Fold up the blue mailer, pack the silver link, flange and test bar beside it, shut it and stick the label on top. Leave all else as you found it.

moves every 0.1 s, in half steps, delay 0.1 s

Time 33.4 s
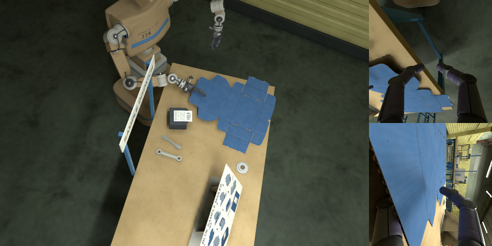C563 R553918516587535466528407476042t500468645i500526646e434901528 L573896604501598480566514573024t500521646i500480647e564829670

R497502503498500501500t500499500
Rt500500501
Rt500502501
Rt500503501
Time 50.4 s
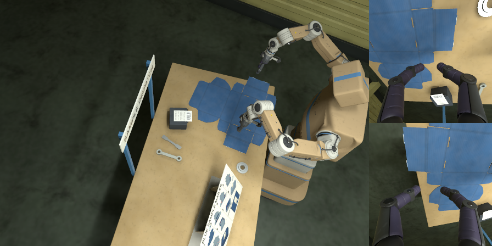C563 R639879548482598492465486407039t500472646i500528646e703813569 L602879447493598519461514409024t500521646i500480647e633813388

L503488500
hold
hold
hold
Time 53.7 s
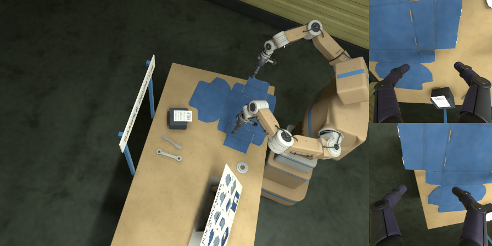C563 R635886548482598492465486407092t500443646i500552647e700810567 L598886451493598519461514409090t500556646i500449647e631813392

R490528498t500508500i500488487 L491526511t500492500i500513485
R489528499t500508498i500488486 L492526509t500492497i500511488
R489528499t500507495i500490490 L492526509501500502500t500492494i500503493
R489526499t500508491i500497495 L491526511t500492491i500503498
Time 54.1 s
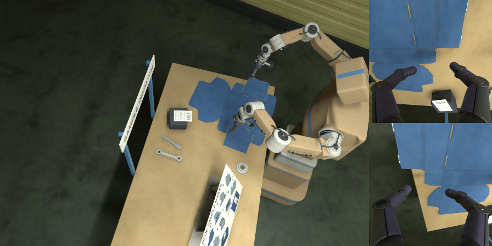C563 R631893548481598491465485408063t500455646i500534635e697814566 L595893453493598520461515409061t500545646i500468633e630816395

R487526498498500501500t500509488i500497498 L492528509t500489487i500502499
R489528499t500511489 L492528509501500502500t500489490
R490528498500500503500t500509496i500497499 L491528511t500493498i500504499
R490526498t500505504i500487496 L491526511t500496503i500514495
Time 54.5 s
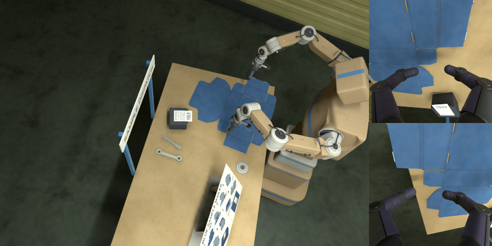C563 R628900547481598491465484408045t500467633i500529630e694819564 L593900456492598520461516409045t500532632i500471630e629821398

R489528499t500496503i500500501 L493526511t500504502i500501500
R489528499t500498496i500503501 L492526509501500502500t500501496i500497501
R490526498498500501500t500500494i500506502 L492526509t500499495
R490526498t500503496 L489526509
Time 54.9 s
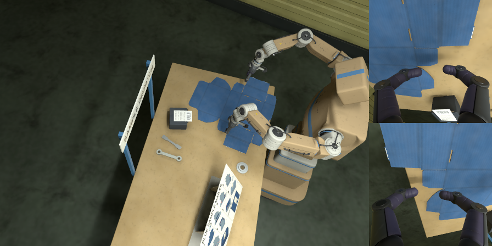C563 R625906547480598491465484408040t500468634i500525630e692823562 L590906458492598521461516409040t500532633i500476629e629825402

R489528499t500499500i500498499 L491526511501500502500t500497499i500507498
R489528499t500502500i500501500 L492526512t500499500i500499500
R490526498i500501500 L492526509
R492524496500500503500 L494524508
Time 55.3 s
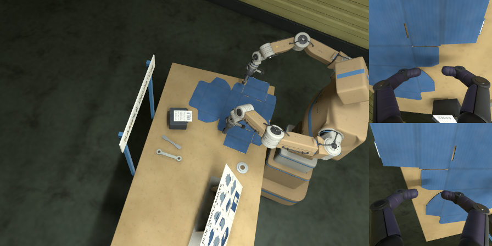C563 R622912547480598490465483408040t500469631i500527630e690828559 L587912460492597521460517410036t500528630i500476629e629829406

R496522498 L495522504501500502500i500498501
R500518500 L500518503
R503514500 L503516500
R504512499 L504514499
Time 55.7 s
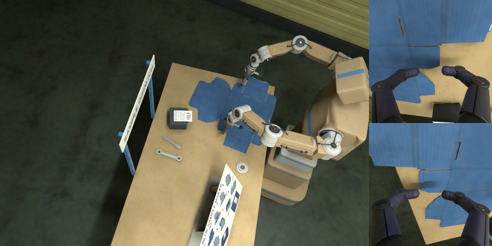C563 R621917547479597490465483408040t500472630i500528630e688831558 L586917462492597522460517410040t500528630i500472630e629832409

R504514499 L503514497
R504514499 L503514497
R504514499 L504514499
R504514499 L504512499
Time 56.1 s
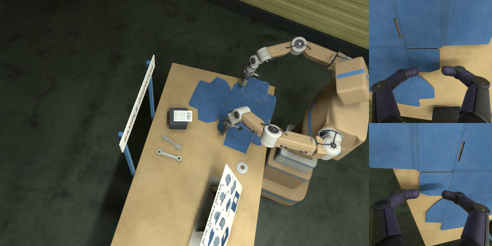C563 R620921547479597490466483408040t500472630i500528630e688834557 L586921462492597522460517410040t500528630i500472631e629835409

R504514499 L504512499
R504512499 L504514499
R503512500 L504514499
R504516499 L503516497
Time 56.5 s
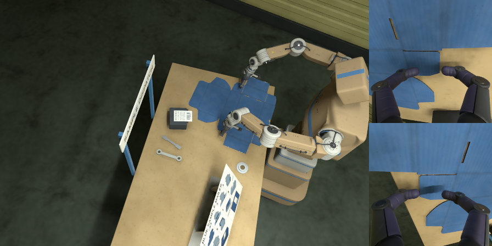C563 R620924547479597490466483408040t500472630i500528630e688836557 L586924462492597522460517410040t500528630i500472631e629837410

R504516499 L503516497
R504510499 L504510499
hold
hold
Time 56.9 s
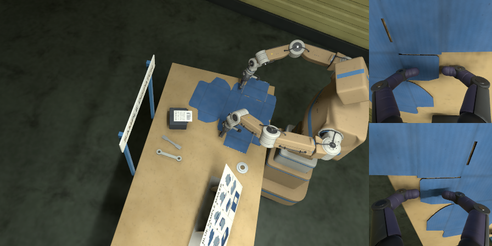C563 R620928547479597490465483408040t500472630i500528630e687839556 L586928462492597522460517410040t500528630i500472631e629839411

hold
hold
hold
R506496500
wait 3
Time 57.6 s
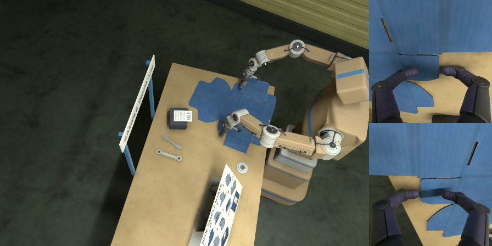C563 R620928547479597490465483408040t500472630i500528630e687838556 L586928462492597522460517410040t500528630i500472631e629839411

R504500499 L504498499
R504504499 L504502499
R504508499 L503504500
R504496499 L504496499
Rt500499501 L504494499
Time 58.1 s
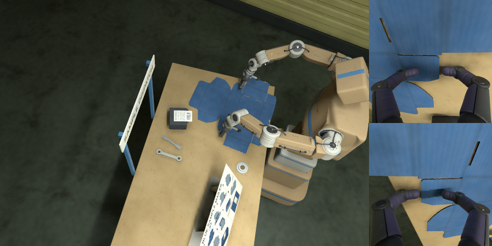C563 R620929547479597490465483408039t500472629i500528630e687839556 L586929462491597522460517410040t500528630i500472631e630840411

hold
hold
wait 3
R505498496 L503498497
hold
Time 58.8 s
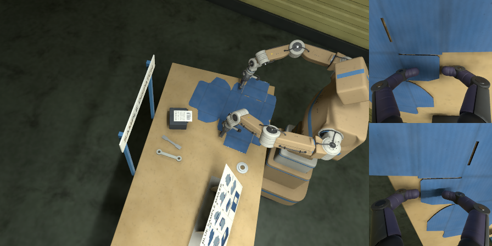C563 R620928547479597490466483408040t500472630i500528630e687839556 L586928462492597522460517410040t500528630i500472631e629840411

hold
hold
R503500497 L507498505
R500500494 L509498511
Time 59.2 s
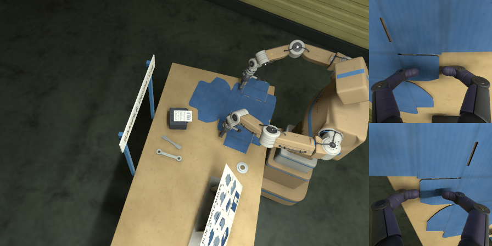C563 R620928547479597490465483408040t500471630i500528630e687839556 L586928462491597522460517410040t500528630i500472631e630840411

R501500492497502500500 L510498512502502499500
R501498492496500501500 L508496509504502499500
R503490495484498506500 L505488503516504494500
R506478498471496512500 L504476499529504488500
